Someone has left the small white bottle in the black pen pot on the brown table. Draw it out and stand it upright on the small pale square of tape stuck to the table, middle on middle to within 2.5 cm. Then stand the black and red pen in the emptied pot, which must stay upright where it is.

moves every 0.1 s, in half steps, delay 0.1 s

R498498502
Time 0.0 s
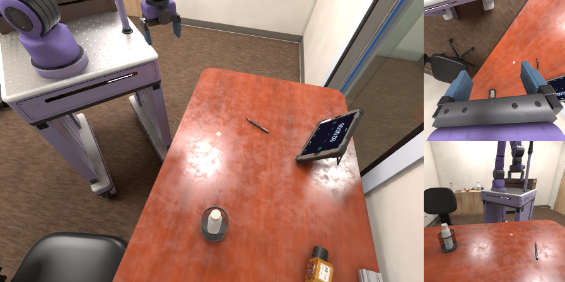C554 R462599428500600500585500553094e392472433

R501500494502506498500
R507504479503514495497
R510510464505522493500
R515512453507530491497
R520516436510540488500
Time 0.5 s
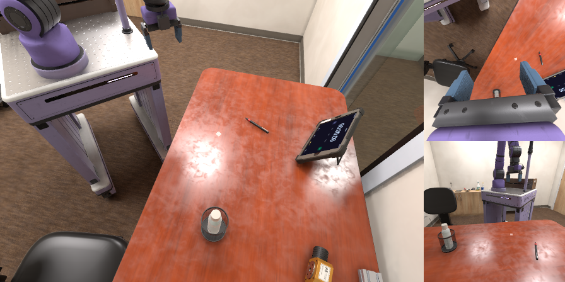C554 R464601422504600503591495542088e393472431

R528522421512548484500
R530524412514554484500
R530524410514556484495
R530524408511556482500
R530522408511556482497
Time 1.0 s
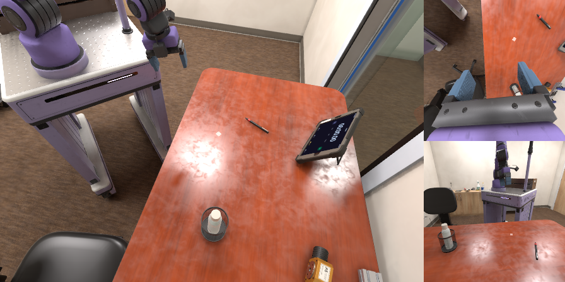C554 R473608398521597509598479493083e401476420

R530522408513554482500
R532522408513554482497
R530522408513556482500
R532522408513556482497
R531524406513556482500
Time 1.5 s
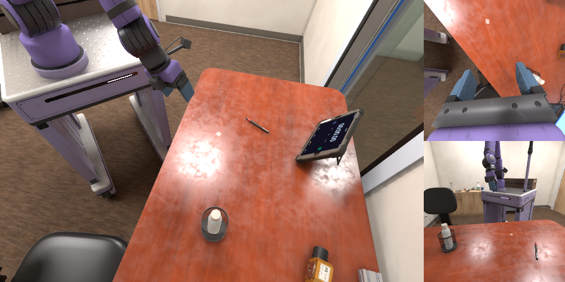C554 R481614372541591504575469441074e406483401

R530522408513556482497
R529522404513556482500
R531522406511554482497
R532524408512554484500
R529522406513556482500e444584367
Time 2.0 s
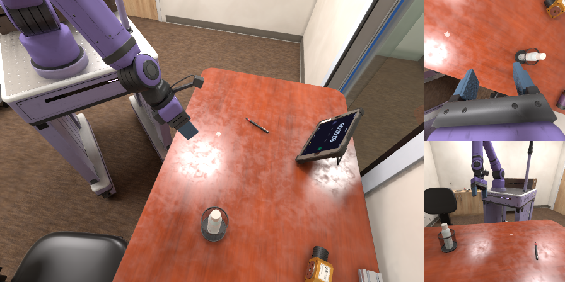C554 R490623343554583488523471407068e400500367

R531520404513558482500e443594376
R531518402513556480495e457594398
R531520404513556480500e475588419
R529520406511556482497e490584437
R530520408511554482500
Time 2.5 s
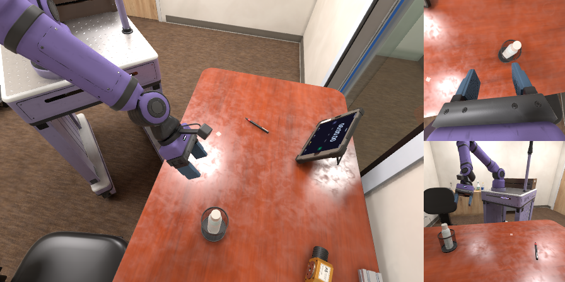C554 R498629315555577468467485407060e391523342

R528520408511554482500
R526518421510548484500
R521514440508538487500
R516508461505524491500
R511502480501514496497
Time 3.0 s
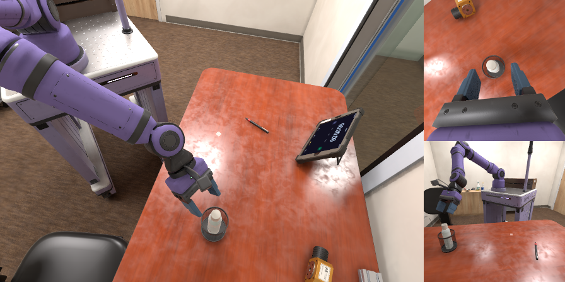C554 R502634296549574455433498425060e394536335

R505498493500506498497
R502498500500502498500
hold
R500496502
hold
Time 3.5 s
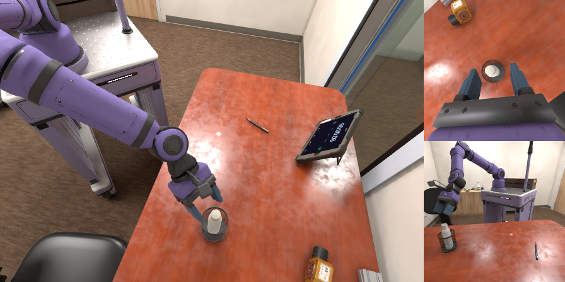C554 R504635294548574453430500428057e395539335

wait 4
R499496504
hold
hold
R500500502
R503510506
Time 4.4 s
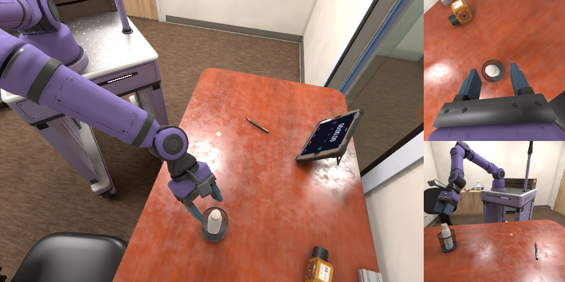C554 R504634294548574453430500428057e395538335

R508522509500500500496
R516540510
R524552508500500500494
R526552500
R523540490
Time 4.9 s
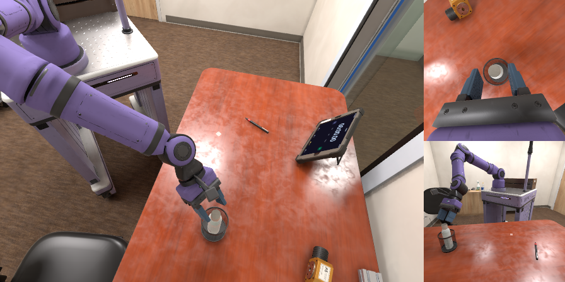C554 R509646295548574453430500428050e401548333

R515524492
R508510497
R502500498
hold
hold
R498498502500500500466
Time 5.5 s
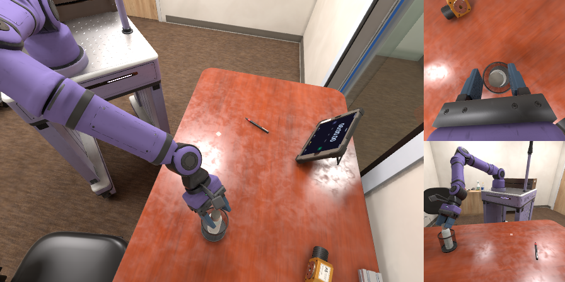C554 R511650294548574453430500428050e403552333

hold
hold
hold
hold
hold
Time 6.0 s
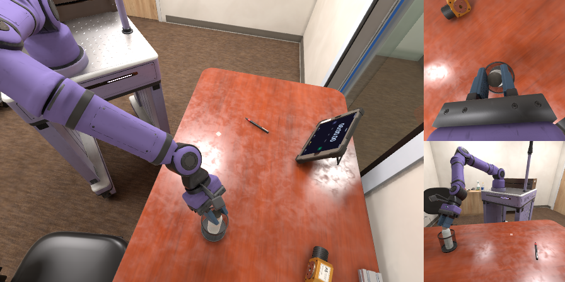C554 R511650294548574453430500428026e403552333

R500484502
R500464502
R500436502
R498412502e484444515
R499396504
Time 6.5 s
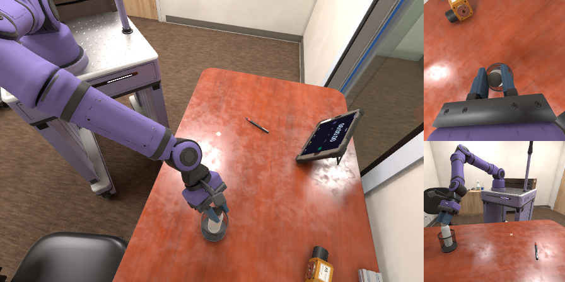C554 R511643294548574453430500428026e403547335

R500394512
R503410542500496500500
R504434574500494500500
R505464594500494500500
R507488606500494500500e507472519
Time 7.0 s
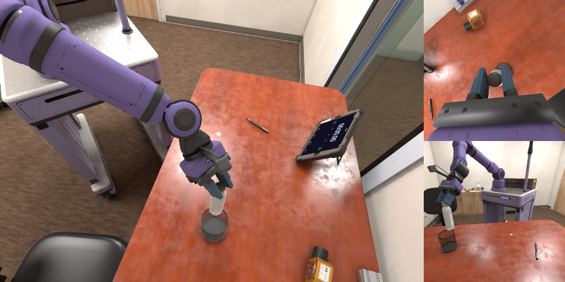C554 R511619303549574454432500427026e399528342

R508500610500494500500e510484515
R506504610500492500500
R506504610500492500500
R506506609500494500500
R508506610500492500500
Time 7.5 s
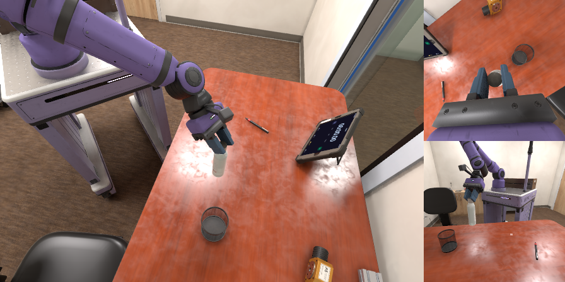C554 R513618332552574457437500422026e402522347

R508504610500492500500
R506504610500492500500e531500517
R506504609500494500500e533504517
R506508609500494500500
R506514610500492500500
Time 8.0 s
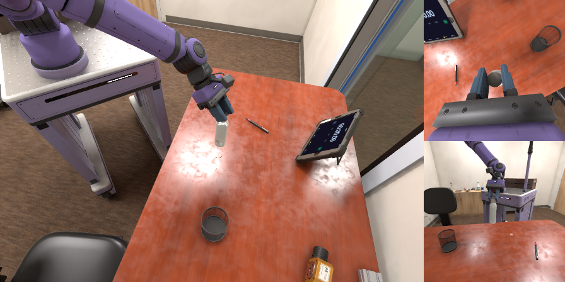C554 R516621365555574461443500418026e412521354

R507526604500492500500
R506542596500494500500
R504566574502496500500
R500582553502496500500
R499580529
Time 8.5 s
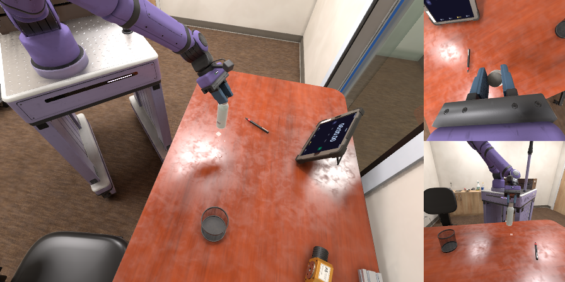C554 R518634390557574465447500415026e427533357

R498564511
R499540504
R498518500
R498502500
hold
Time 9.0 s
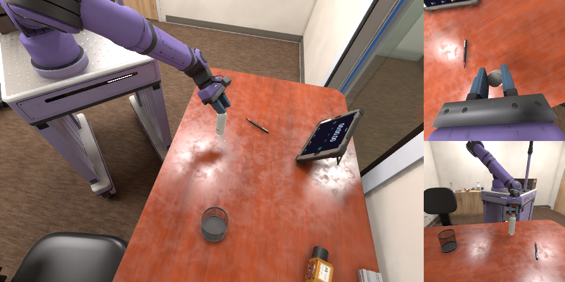C554 R518646392558574465448500415026e431541356

hold
R497504505
R493512509e505516495
R493516509e505520495
R495516509e508518497
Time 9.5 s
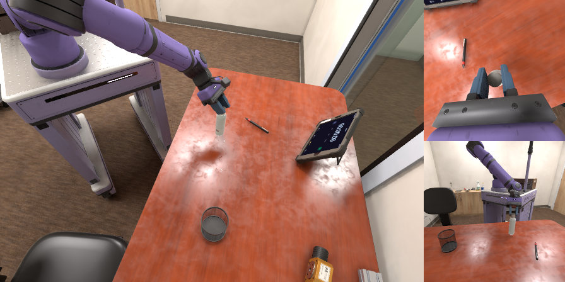C554 R517648393557574465448500415026e432543356

R497512507
R496506503500500500520
hold
R498500500
hold
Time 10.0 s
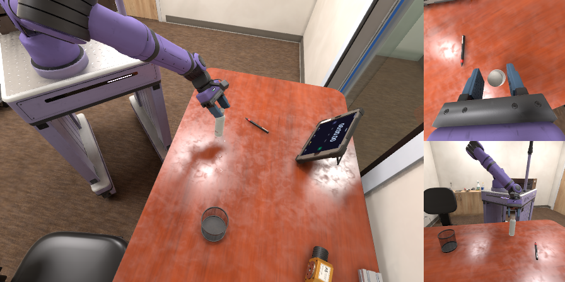C554 R517651394558574465448500415046e433546355

hold
hold
R498484502
R498466502
R499440506
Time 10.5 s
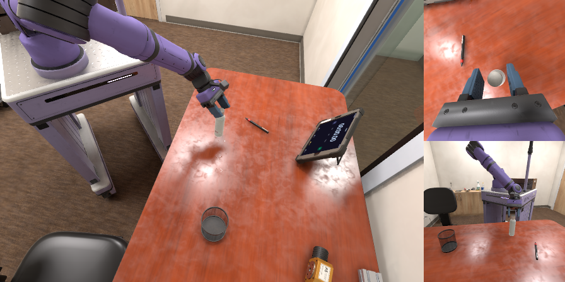C554 R517650394558574465448500415046e433545355

R504424513498500500496
R525448541498504500500
R545488568500508500494
R555520578500510500500
R557540576500510498497e578562554
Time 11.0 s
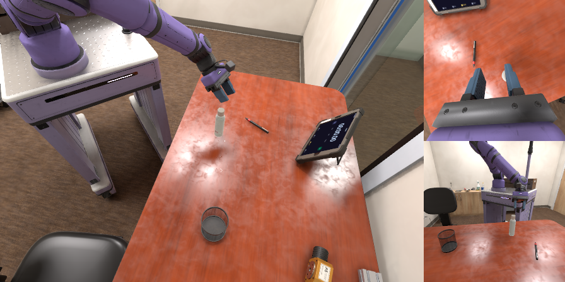C554 R522638402556574463446500416039e436536363

R554556570500510498500e573574553
R551564563500510500500e568576556
R548576549500510500500
R543582529498510498500
R533576513500508498500
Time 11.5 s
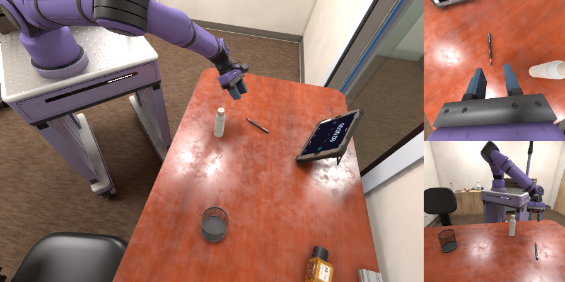C554 R537655419552574458437500422036e455555378

R523560502500504498497
R511540494500502500497
R504518497
hold
R498498500500500498500
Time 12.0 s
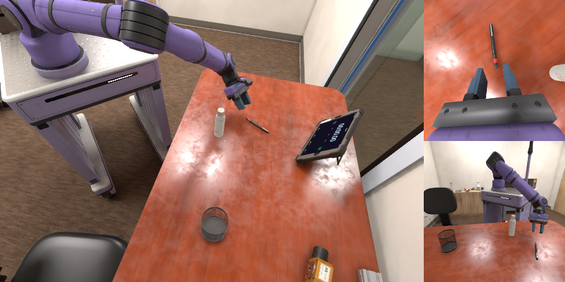C554 R543670420550574455434500425033e461568384

hold
hold
hold
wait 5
R503502495
R510510488
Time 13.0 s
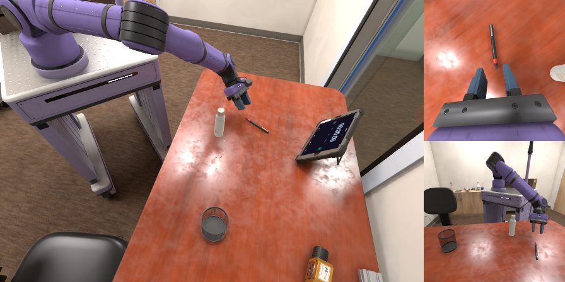C554 R543670420551573455434500425033e461568384

R521522480500502500500
R528530475500502500497
R526534475
R521530480500502500496
R514528486
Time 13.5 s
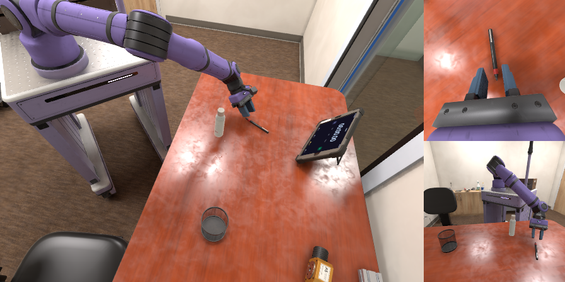C554 R550678414550574454433500426029e462577385

R509522490
R503514495
R502506500
hold
R498498500
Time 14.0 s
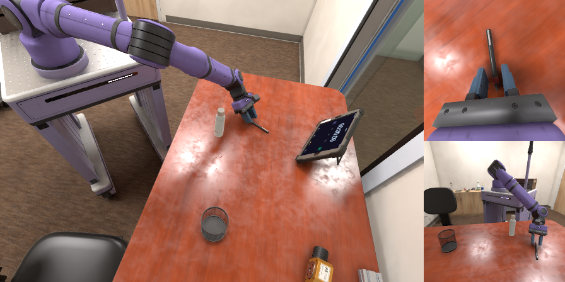C554 R552682412549574454432500426029e463580385

R498498500500500498471
hold
hold
hold
hold
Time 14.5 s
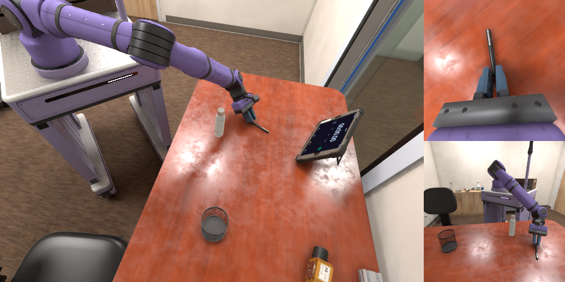C554 R552683412550573454432500426010e463580385

hold
R498484500498496502500
R498468500495492505500
R498444498491488510500
R495424495486482514500e491438493
R491408481481474519500e484422488
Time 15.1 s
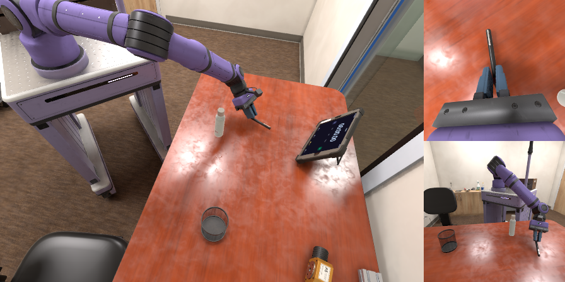C554 R552674412550574454438493422010e462574385

R486406466476468524500e478412487
R482412452472464529500e471412484
R478422443471460531500
R475434431471458531500
R471446424473458533500
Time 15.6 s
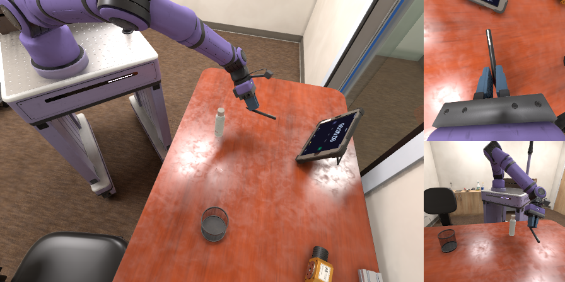C554 R547650398547575452479457412010e453547380

R470456418473458533500
R468466414473458533500
R467472412473458533500
R467474410473458533500e461466472
R465474408473458533500
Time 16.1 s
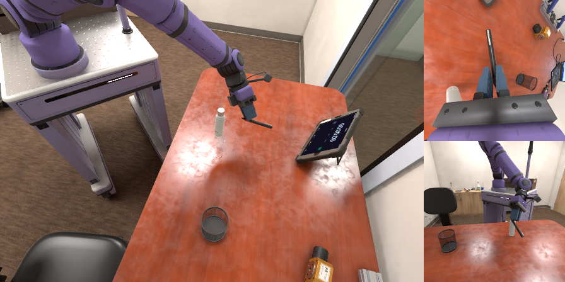C554 R538641374542576451530437428010e443534373

R465474408475458532500
R467474410475456532500
R467474410475456532500
R467476410475456532500
R467476410475456534500e466482479
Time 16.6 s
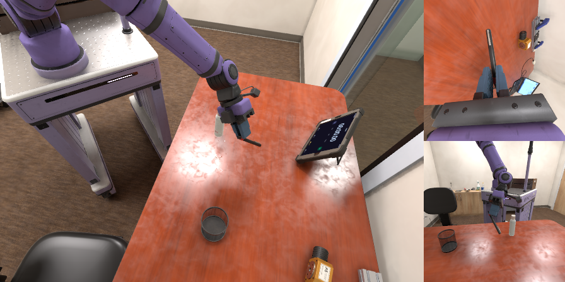C554 R530635351540577450569439461010e435527369

R467474410477458534500
R467474412477456532500
R465476410477454534500
R464478407477456534500
R466482406479456534500
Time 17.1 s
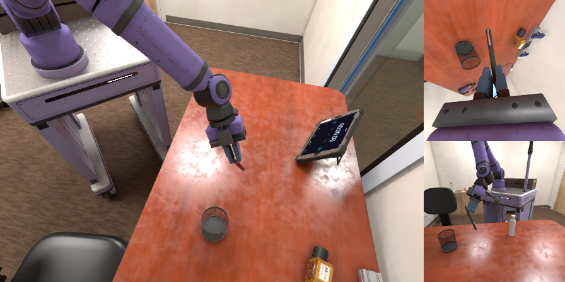C554 R520629323536579449593466512010e424522363

R464488405479456534500
R465498408481460530500
R467504412482464527500
R474510427487472520500
R481514448490480514500
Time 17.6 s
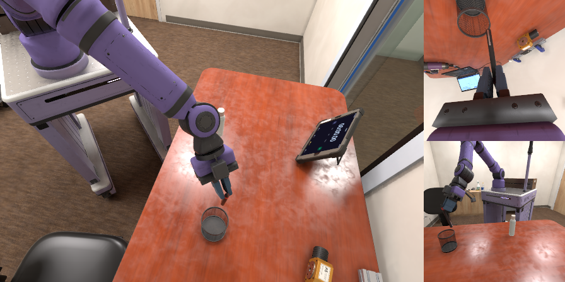C554 R512629298533579449587495548010e417527353

R489510471493488509500
R494504487
hold
R498498500
hold
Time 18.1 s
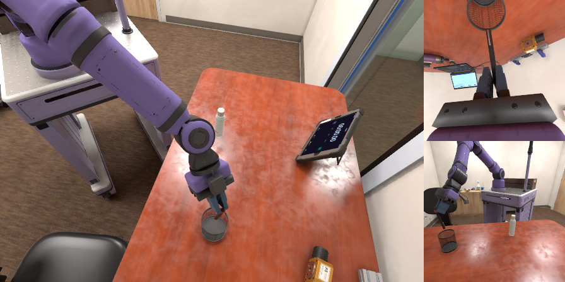C554 R510631294532579448585500553010e416529351

R498498502500498500500
hold
R500496502500500500500
R500496502
R498500502
R498512502
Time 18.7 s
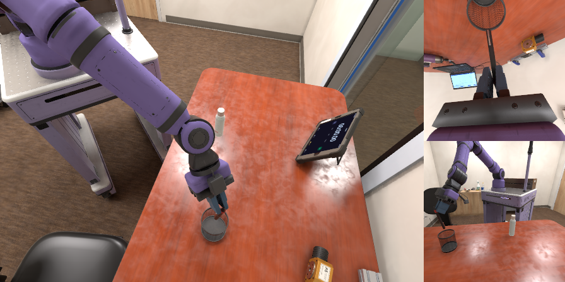C554 R510631294532579449585500553010e416529351

R500528502
R502552500
R500574498e520552485
R500586498
R502584500
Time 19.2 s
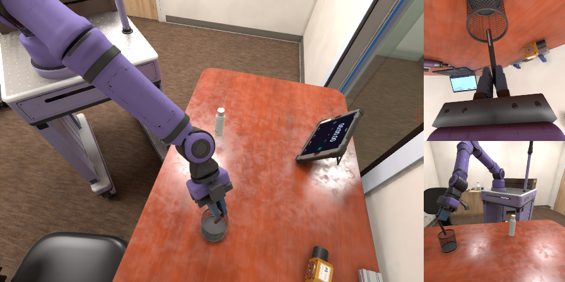C554 R510645293532580449585500553010e421539348

R502574502
R500558502
R498534502
R498516502
hold
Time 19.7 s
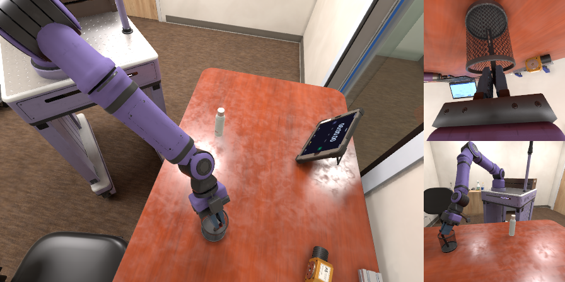C554 R511661293532579448585500553010e425549347

hold
hold
hold
R500498500500500500514
hold
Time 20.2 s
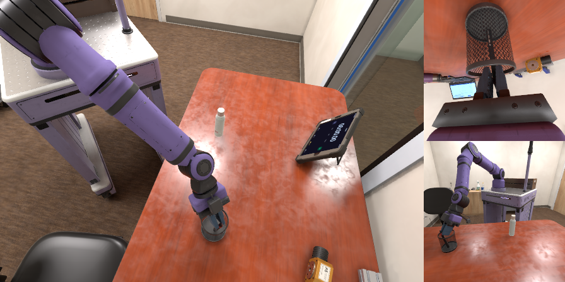C554 R511662293532579449585500553013e425549347

hold
R498496502
R498494502
R497484505
R494470511
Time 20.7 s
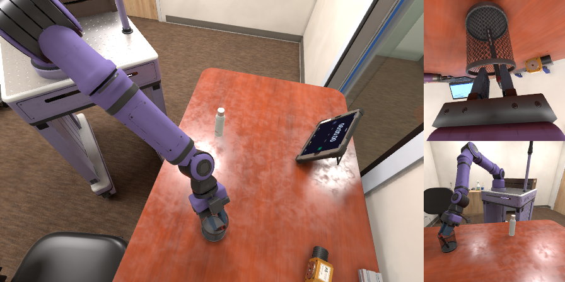C554 R511661293532579449585500553024e425548347

R489444518
R485422523
R484410525e470428515
R482414525
R485436519
